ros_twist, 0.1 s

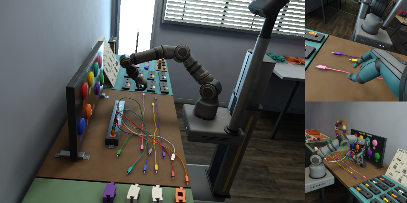R 451 -106 104, 2 -43 -90, -93 33 -17, 9, tips 12 24 104, 13 55 105, 6 37 63. Base. Camera 473 1201 734, -7 -88 -48, -99 2 12

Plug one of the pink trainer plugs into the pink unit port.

twist: {linear: {x: -0.042, y: -0.088, z: -0.050}, angular: {x: -0.47, y: 0.34, z: 0.35}}
gripper: {position: 0.009}
thumb: {thumb_x: 0.000, thumb_y: 0.000, thumb_z: 0.000}
index: {index_x: 0.000, index_y: 0.000, index_z: 0.000}
middle: {middle_x: 0.000, middle_y: 0.000, middle_z: 0.000}
cmd_vel: {linear: {x: 0.000, y: 0.000}, angular: {z: 0.00}}
